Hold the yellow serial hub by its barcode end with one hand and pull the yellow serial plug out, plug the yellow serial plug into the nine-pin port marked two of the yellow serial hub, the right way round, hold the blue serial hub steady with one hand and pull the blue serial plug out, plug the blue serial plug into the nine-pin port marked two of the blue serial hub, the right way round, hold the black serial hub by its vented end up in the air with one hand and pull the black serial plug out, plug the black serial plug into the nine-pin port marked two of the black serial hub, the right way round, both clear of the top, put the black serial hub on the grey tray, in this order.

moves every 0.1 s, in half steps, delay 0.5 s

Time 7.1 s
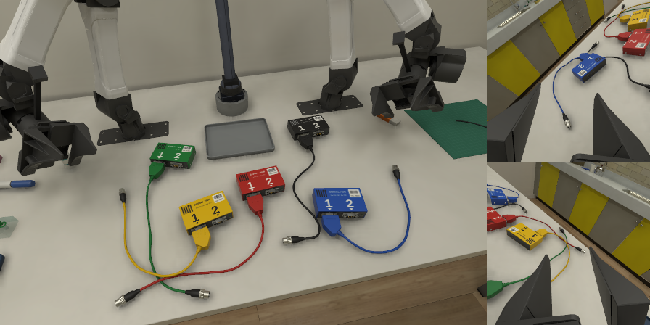C546 R426585333571529436449458425056 L578589364455531416434552555075

R536486472471466523500 L465482487477532471500
R536488472469468522500 L465486487477532471500
R536490472470468520500 L465488487477530471500
R537492470470468520500 L464490488475530469500
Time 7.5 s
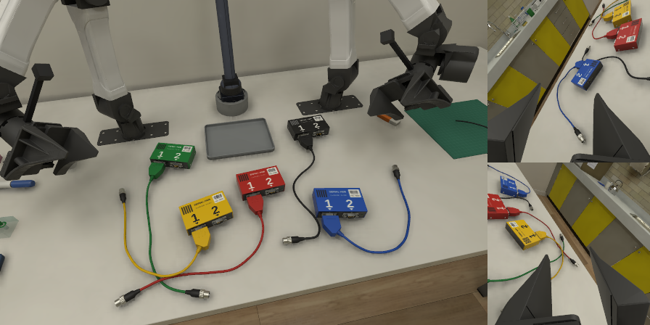C546 R431581329578529445470440426056 L572585362446531422456569557075

R537492470470468520500 L462490487475530469500
R538494471470468520500 L462490487474532468500
R540494472469468519500 L463490486472532467500
R543496472469468519500 L463492486471532469500
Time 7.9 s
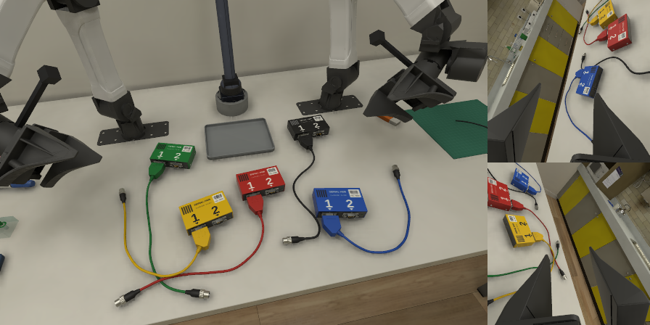C546 R437578325585531457495423436056 L566582360437531429483584552075

R543496472469468519500 L463496486471530469500
R542496474467468521500 L463498486472530470500
R539498474467468521500 L461500486472530470500
R539498474469470522500 L461498486471532469500
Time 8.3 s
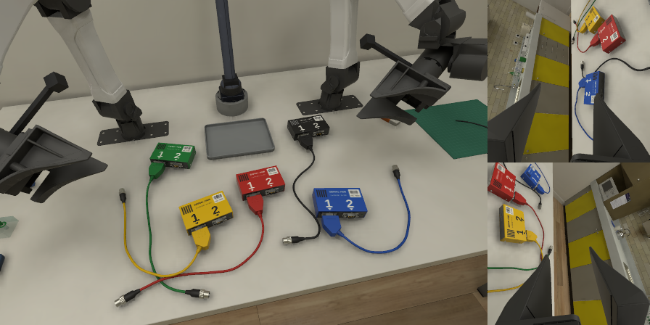C546 R444576320588533467515414452056 L559581359429532437505591541075

R537500473469470522500 L459500485470532470500
R537500473469470522500 L459502482470532470500
R536502474469470522500 L456506482472530470500
R533502475469470525500 L455508480472530470500
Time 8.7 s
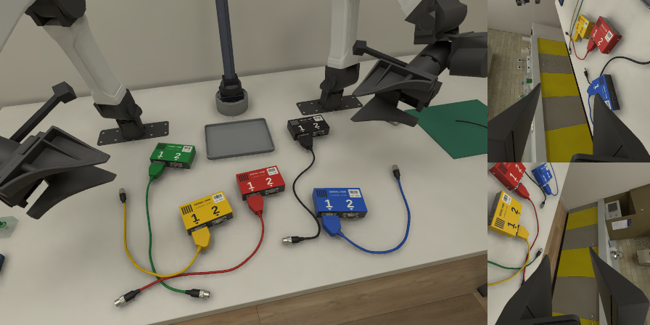C546 R451575316590537477531409474056 L552580357424535445527594523075

R531504475469470525500 L455508477471530469500
R528502476468470526500 L455510474470530470500
R525502479469470525500 L452512475468528469500
R524502481471472523500 L447514474471528469500
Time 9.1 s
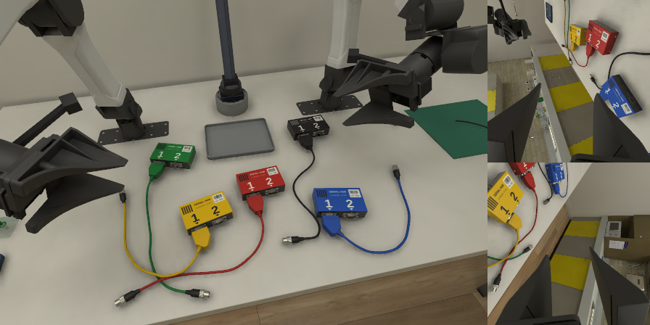C546 R457574312588545485545411498056 L545580356421540454544590502075

R522502484476476519500 L446516473471528469500
R517504487483482513500 L445520467471526469500
R510504493490488507500 L445522467468526469500
L442522467468528469500
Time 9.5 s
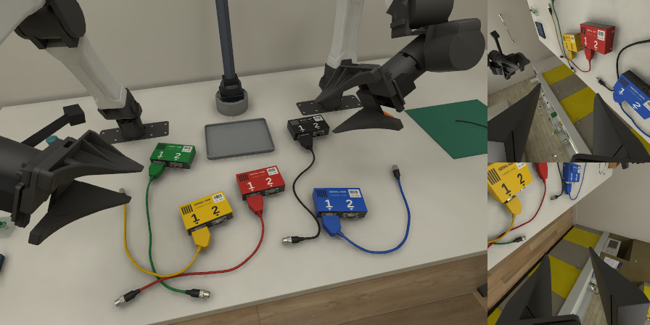C546 R462574308583554491555419523056 L537582353421547461557580480075

L442524465471528469500
L438528462471528469500
L438532459471528469500
L438534462472530470500
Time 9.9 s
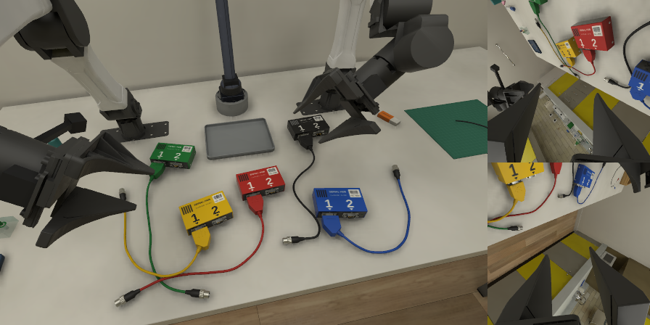C546 R465574306579561493558429540056 L528586349424555466565564459075

L437538464472532470500
L439540465473532473500
L439544468474534471500
L440546471476534472500
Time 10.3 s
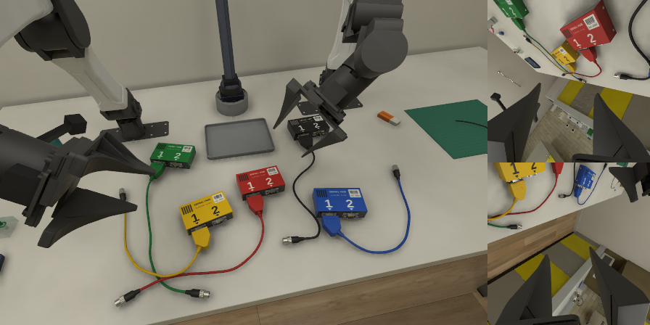C546 R466573306579561494557430542056 L518590344429563468566544439075

L437546474476534472500
L439548478478532476500
L444550479483526480500
L454544481488518486500
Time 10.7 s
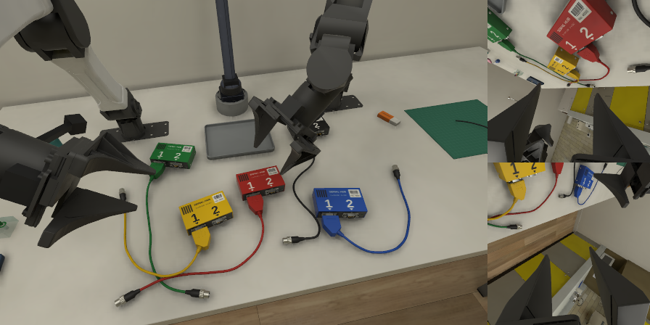C546 R466573306579561494557430542056 L509597339435571471560523423075

L466534482
L478522486
hold
hold
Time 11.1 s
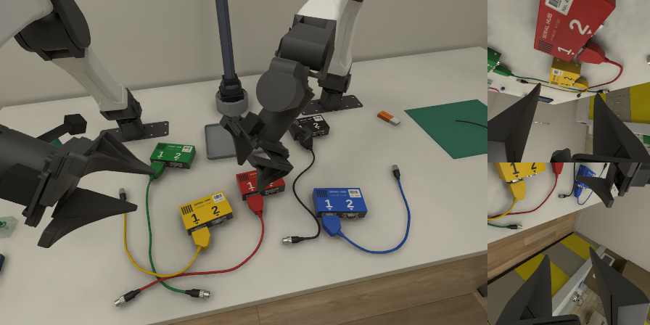C546 R466573306579561494557430542056 L500604336441577474547506412075

hold
L486504492497500500500
L480508490
L471518489499500502500
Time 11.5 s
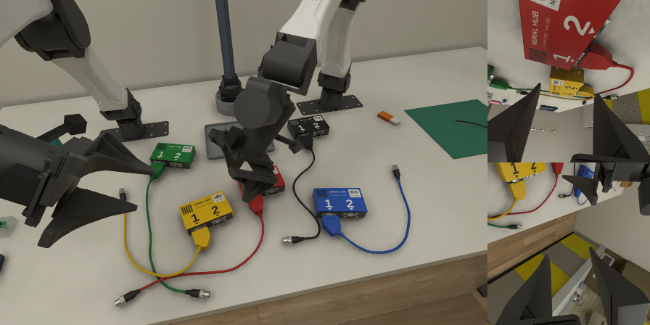C546 R466573306579561494557430542056 L495611335444579475541501409075

L466526485
L462532484500498503500
L462534484
L466530485
L472526487
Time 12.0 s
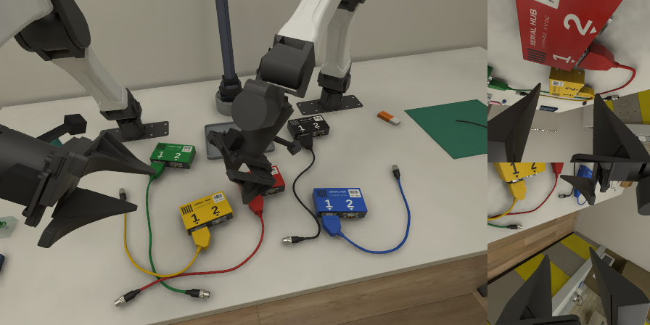C546 R466573306579561494557430542056 L494612334444579475541500409075

L480518490
L484512491
hold
hold
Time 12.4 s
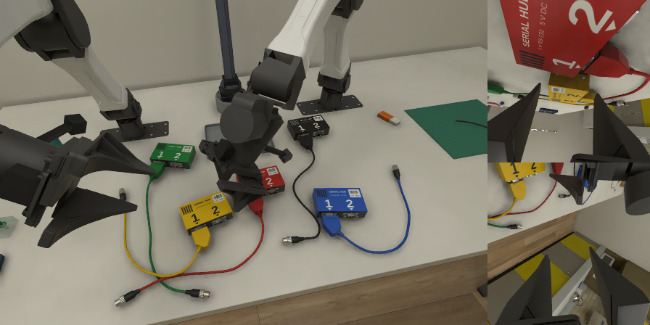C546 R466573306579561494557430542056 L489617333443579476541502409075

hold
L492502494497500500460
L492502494497500500460
L492502494497500500460
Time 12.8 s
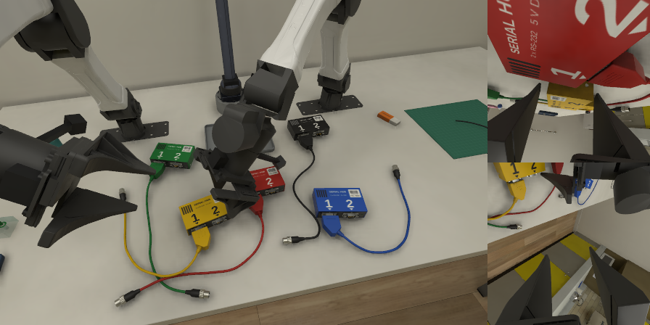C546 R466573306579561494557430542056 L486621332443579476542502409075

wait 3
L492502494499500502460
L492502497499500502490
L489486495496500502490
L485460489492500507490
L483430485490502510500
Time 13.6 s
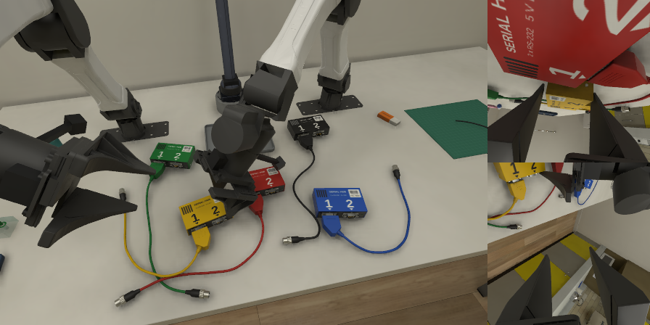C546 R466573306579561494557430542056 L486621331443579475542501409059

L480400480488506513500
L478378479483510517500
L479368477476516519500
L488374479471524519500
L494386481469532519500
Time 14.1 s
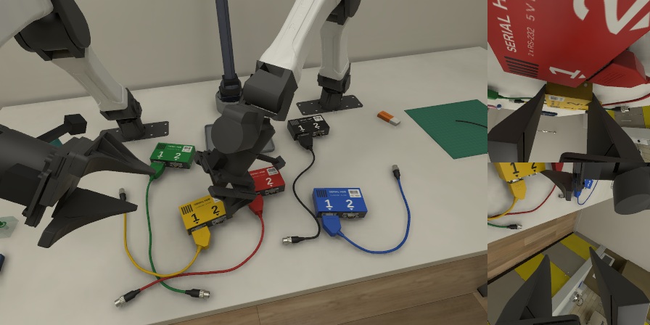C546 R466573306579561494557430542056 L486620331443579475542502409059

L499400482469538519500
L500406483469542519500
L499410482466544520500
L497414483466544520500
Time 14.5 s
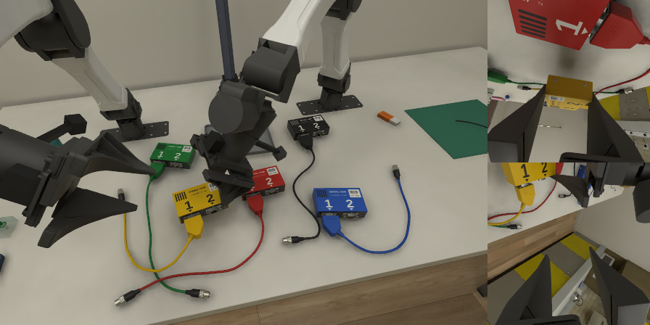C546 R466573306579561494557430542056 L485608331439576476537499407059

L496428485466544520500
L496450485470542520500
L496460485470542520500
L496462485470542520500
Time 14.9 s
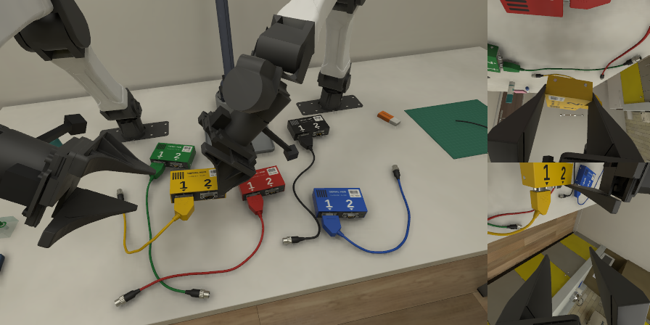C546 R466573306579561494557430542056 L487598330431569481516490402059

L498464486470544520500
L497468488471544519500
L498474489473542520500
L498476489476540519500
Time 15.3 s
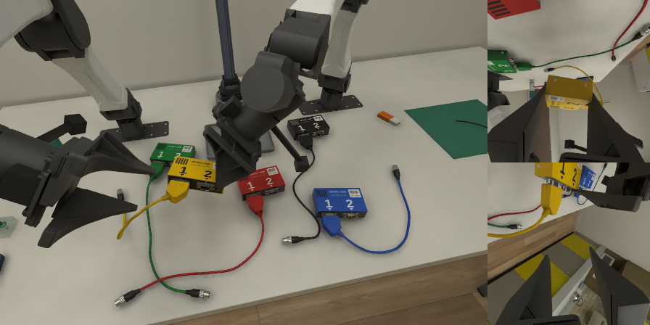C546 R466573306579561494557430542056 L488595329424564489496479402059

L499474492480534517500
R503504500500498500500 L495472489484524515500
R502506504505496496500 L493472492488516513500
R502516511513496492500
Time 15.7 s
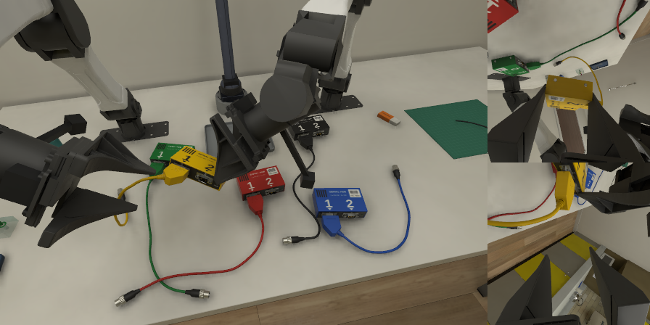C546 R466573306579561494557430542056 L489592328418557500475464410059

R507522528522492487500 L492478494
R518526543530488480500
R523526554531486478500
R521520553523488479500
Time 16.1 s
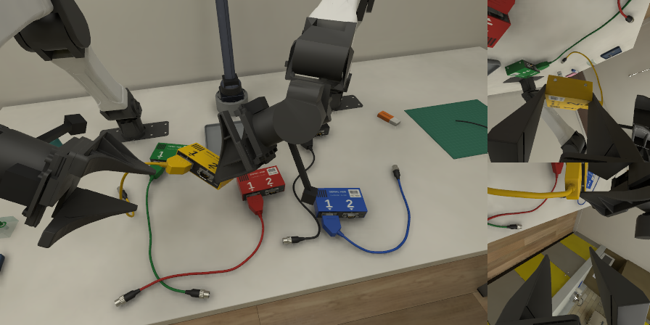C546 R466573306579561494557430542056 L490591327416553511460454421059

R518516546513492485500
R516512539509494492500
R513502527
R508492516498498496500
